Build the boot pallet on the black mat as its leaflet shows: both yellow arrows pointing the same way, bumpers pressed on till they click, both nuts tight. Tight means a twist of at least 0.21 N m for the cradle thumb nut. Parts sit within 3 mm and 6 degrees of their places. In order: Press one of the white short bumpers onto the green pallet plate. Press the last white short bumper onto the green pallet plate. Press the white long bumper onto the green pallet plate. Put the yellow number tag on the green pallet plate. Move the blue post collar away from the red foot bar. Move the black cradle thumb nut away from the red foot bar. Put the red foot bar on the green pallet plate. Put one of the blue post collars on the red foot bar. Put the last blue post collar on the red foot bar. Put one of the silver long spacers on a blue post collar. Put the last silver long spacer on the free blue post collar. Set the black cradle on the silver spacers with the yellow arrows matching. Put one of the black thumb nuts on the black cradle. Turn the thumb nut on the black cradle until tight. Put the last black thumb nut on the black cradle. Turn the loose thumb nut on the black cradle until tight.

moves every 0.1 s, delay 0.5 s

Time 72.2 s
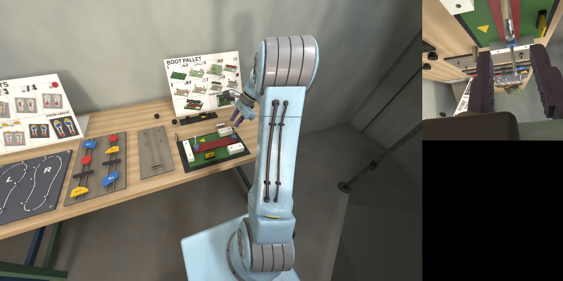C547 R520614388452587485533501406032e533532326

R440516503505500488500
R440516503505500488500
R442516504505500488500
R443516504504500488500
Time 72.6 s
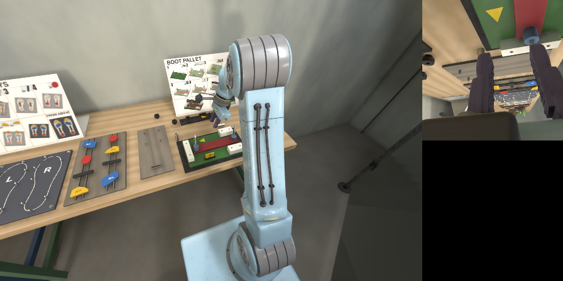C547 R496618389467594489533501406032e520531324

R449513502504500490500
R464509501503500493500
R480505501502500496500
R491503501
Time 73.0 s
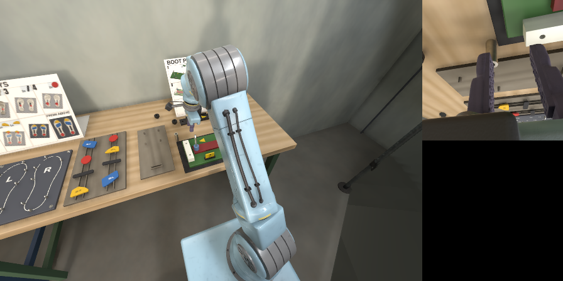C547 R470625391485599496534501406032e502536324

hold
hold
hold
R507503499
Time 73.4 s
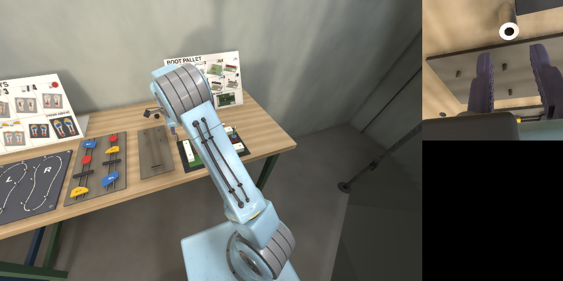C547 R451630391498600500534501406032e485545325

R513507498
R514514498
R510519498500500499500
R506518498
R503512498
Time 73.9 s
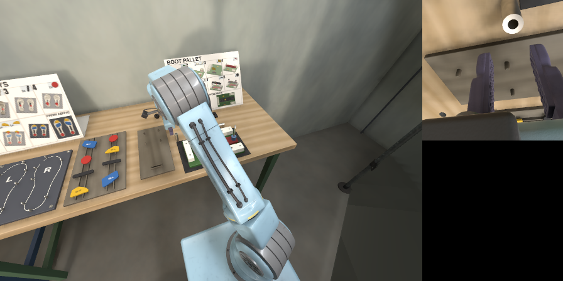C547 R450631391499600501534501406032e483546325

R501505499
hold
hold
R500500500500500500468
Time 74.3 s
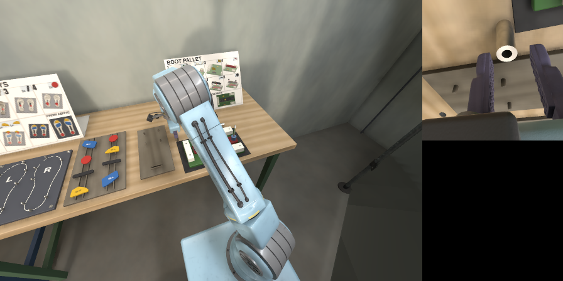C547 R455636391499600501534501406032e485546325

hold
hold
hold
hold
hold
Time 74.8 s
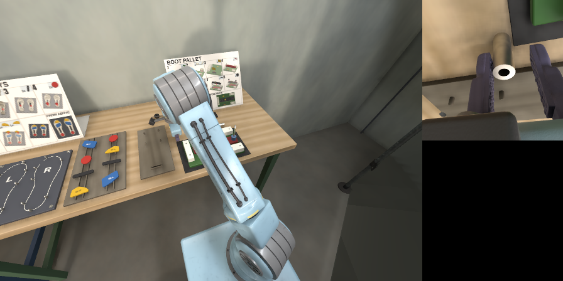C547 R456639390500600501534501406032e484546326

hold
hold
R501494499
R502486498
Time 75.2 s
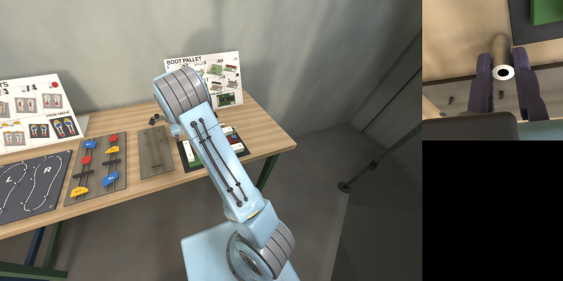C547 R456639390500600501534501406017e484546326

R508474494
R515465489
R523457483
R528455479
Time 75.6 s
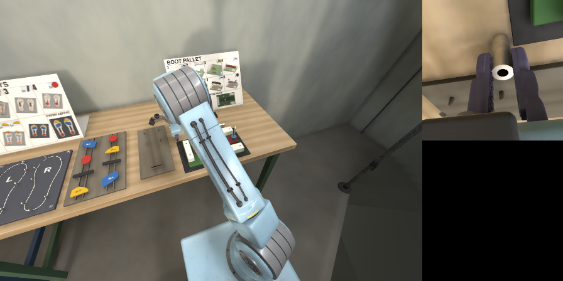C547 R456639390500600501534501406016e484546326

R530458477
R531463476
R532474476
R530486477
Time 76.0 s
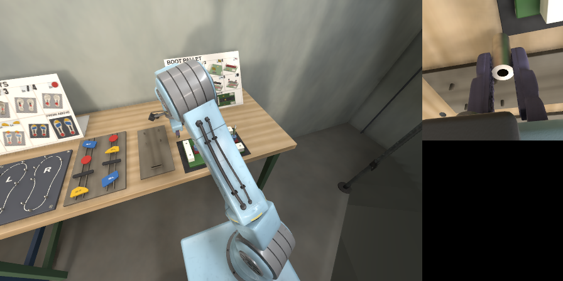C547 R459629387499600501534501406016e488540321

R520497484
R511503492
R504504498
hold
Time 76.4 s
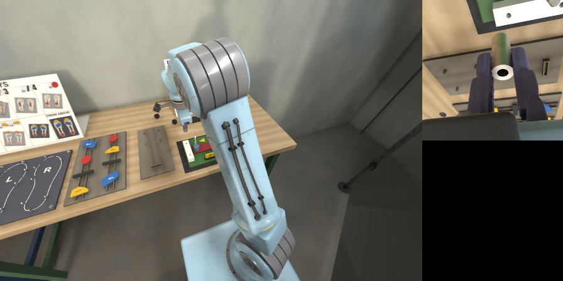C547 R472611378499600501534502406016e501528308

hold
hold
R500502500
R500504500
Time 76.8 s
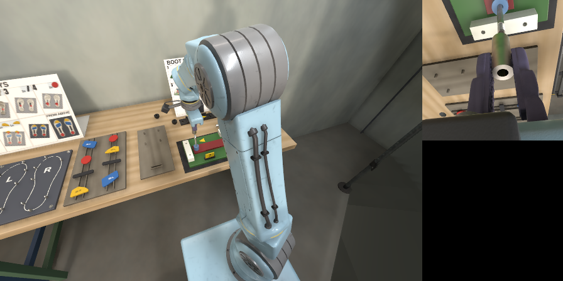C547 R481608371500600501534501406016e508524301

R500507500
R500511500
R500516500
R500520500
R500524500
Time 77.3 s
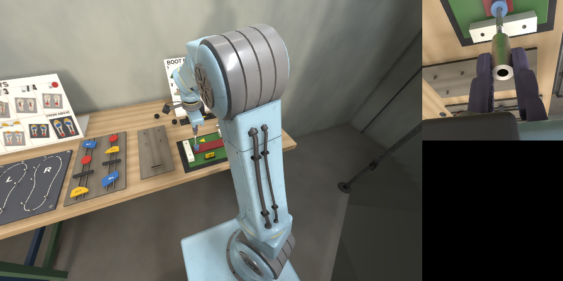C547 R481609371500600501534501406016e508524302

R500527500
R500525500
R500519500
R500513500
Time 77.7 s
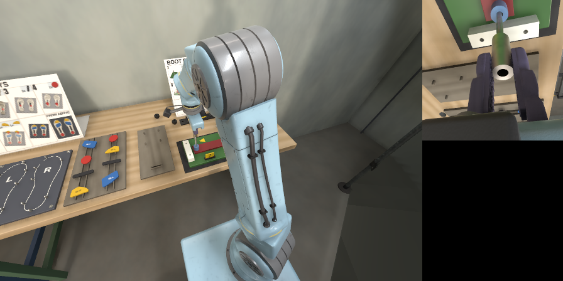C547 R481614371500600501534501406016e507525303

R500507500
R500503500
hold
hold
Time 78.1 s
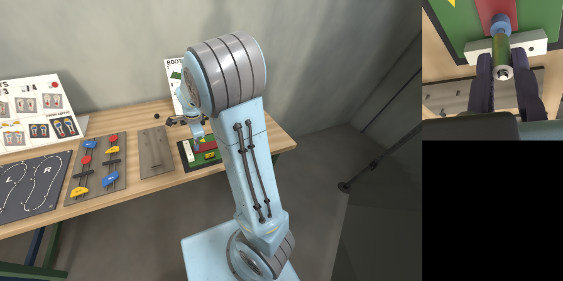C547 R481625371500600501534501406016e504527307

R500501500500500499514
R500501500500500499510
hold
hold
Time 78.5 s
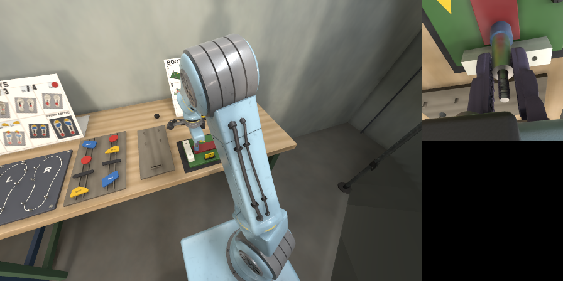C547 R481628371500600501534501406016e502528309

R500498500
R500497501
R499490502
R499480502
R501470504501500499500
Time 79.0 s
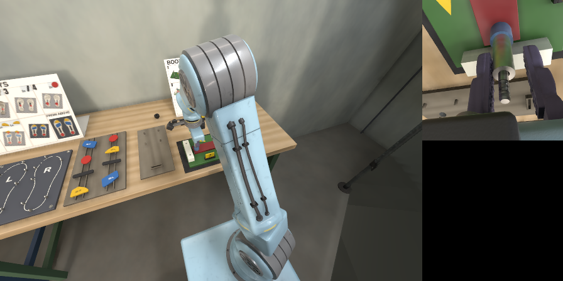C547 R481629371501600501534501406026e502528309

R504462510501501498500
R509469520502501495500
R514487532503501491500
R517508541503501488503
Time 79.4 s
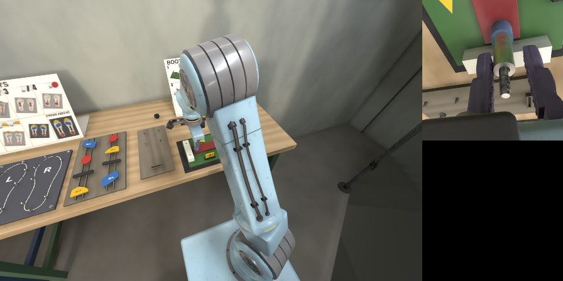C547 R481627371501600501534501406026e502528308

R519524545504501487500
R519532545504501488500
R519535545504501488500
R520535545505500487500
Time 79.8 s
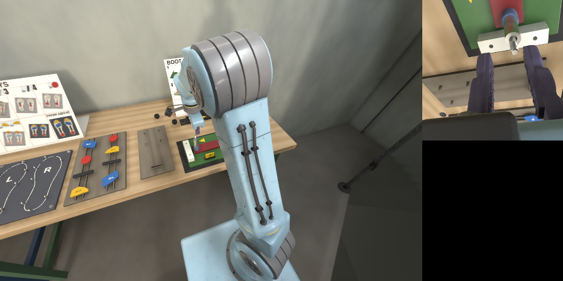C547 R483613376504600503533501406026e505526306

R519534544505500487500
R516528537504501490500
R512521528503501492500
R507512516503500495500
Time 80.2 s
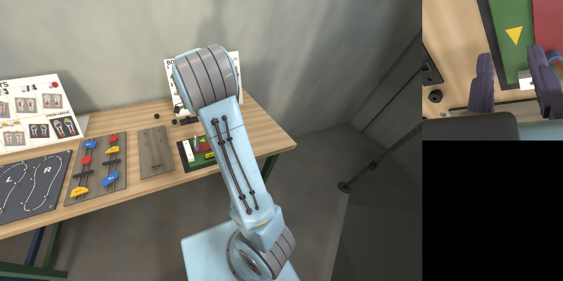C547 R491620395522597508532500405029e496536319

hold
hold
R500500500
hold
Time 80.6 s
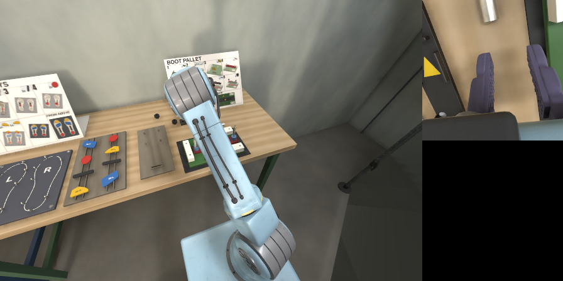C547 R499634413539591513530500405029e487551334

hold
R508502500
R515505500499499500500
R518511500499498500500
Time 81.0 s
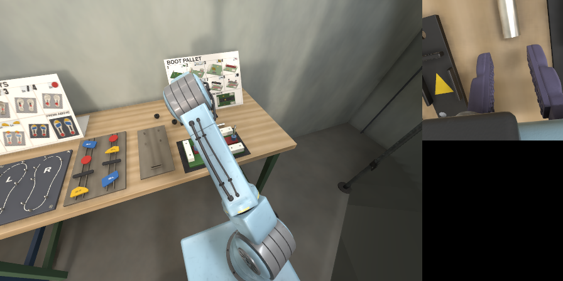C547 R500637417543589515530501405029e485555337

R515517499500498500500
R509517499
R503512498
R500506498
hold
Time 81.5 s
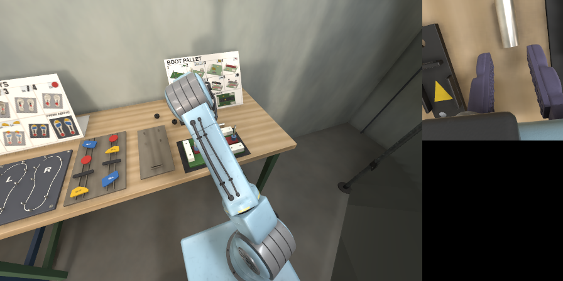C547 R504639417543589515531501405029e487555338

hold
R500500500500500500471
hold
hold
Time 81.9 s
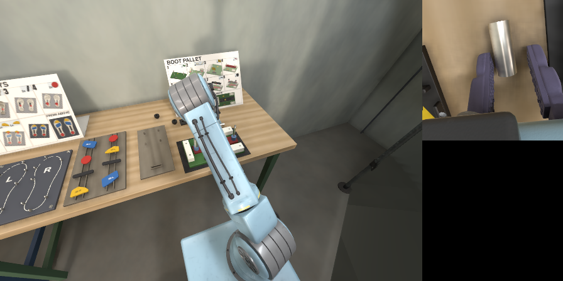C547 R508645417542589515533501405029e487556340

hold
hold
hold
hold
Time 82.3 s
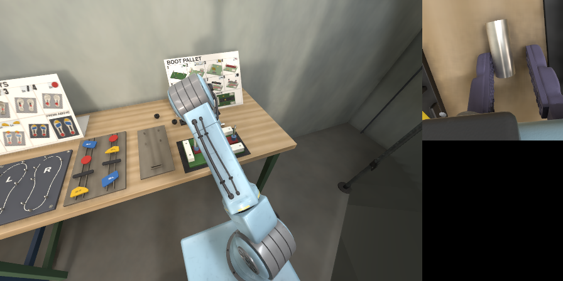C547 R508645416542589516533501406025e487556340

hold
R501493499499500502500
R502484497498500505500
R507471488494500517500
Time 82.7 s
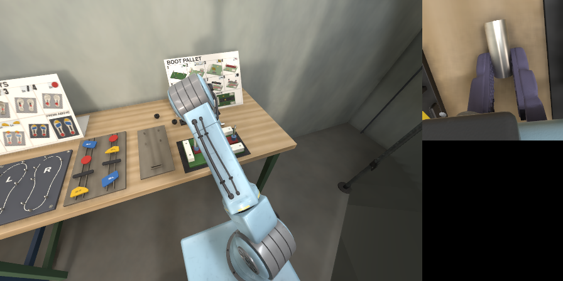C547 R508645416542589516533501405016e487556340

R511463478489500530500
R515460474487500536500e568463488
R512464474487500537500
R511464474487500538500
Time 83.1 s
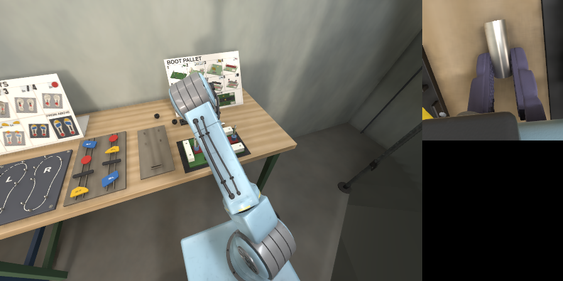C547 R508643416540590515533501405015e488556339

R514462472487499539500
R513460472486499540500
R515463471485499542500
R517472470485500544500
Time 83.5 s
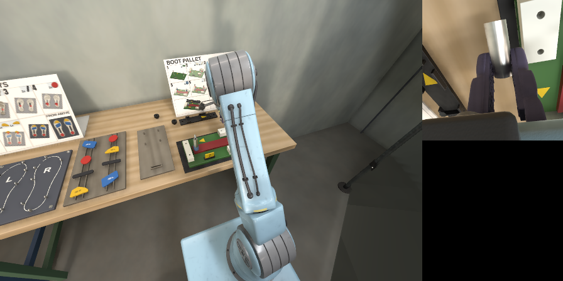C547 R513628407500600500533500405015e510541335

R515485475487500538500
R510498485492500525500
R504505494496500512500
R501504498
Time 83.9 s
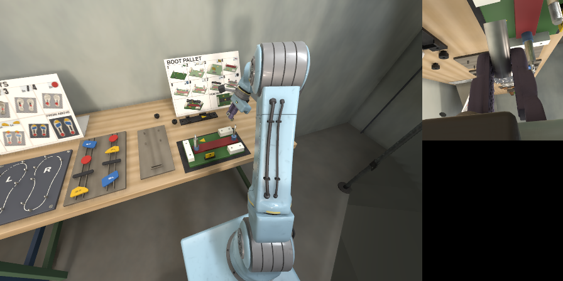C547 R518611395447583481533500406015e533535332

hold
hold
hold
R500502500500499500500
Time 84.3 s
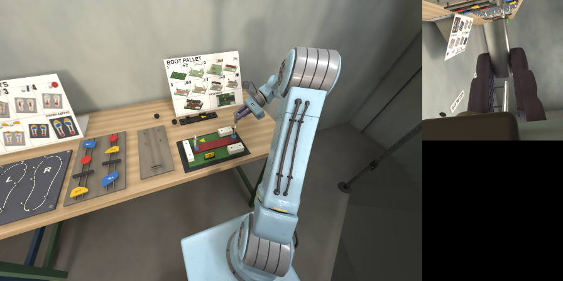C547 R524607387417547471533501406015e550539334

R500504500
R500508500
R500511500
R500516500
R500520500
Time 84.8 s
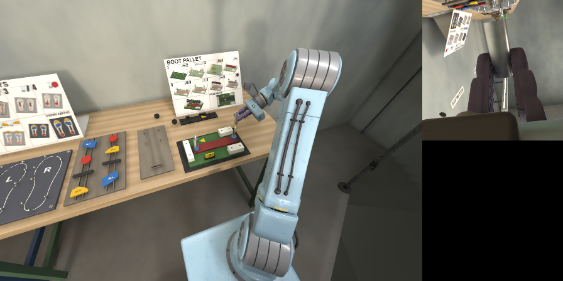C547 R524607386416546471533501406015e551540335

R500524500
R500528500
R500525500
R500521500
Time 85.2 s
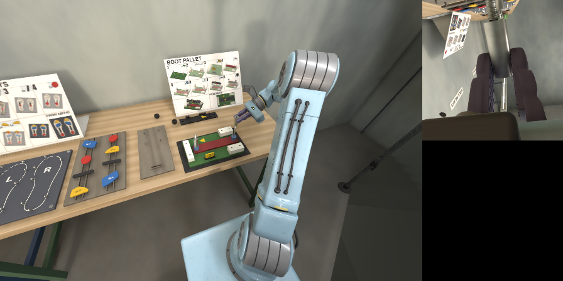C547 R524611386416546470534501406015e552541336

R500514500
R500508500
hold
hold
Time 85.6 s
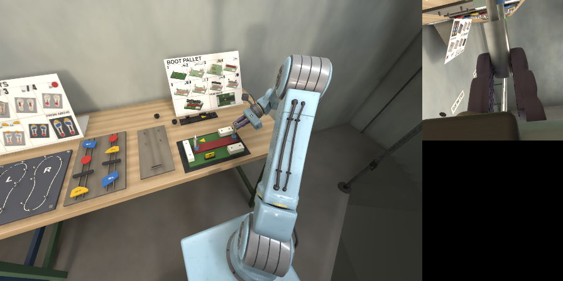C547 R524621386416545470534501406015e552545341

R500501500500500499514
R500501500500500499510
hold
hold
